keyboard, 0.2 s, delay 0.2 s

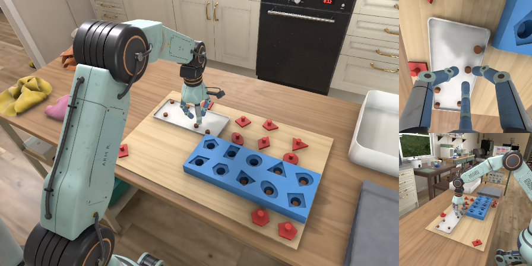R -62 665 734, 0 100 0, -76 0 -65, 30, tips 0 -23 146, 20 12 147, -20 11 147. Base. Camera 1526, -6 71 70, 100 8 0

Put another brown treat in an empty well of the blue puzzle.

> f1 x1
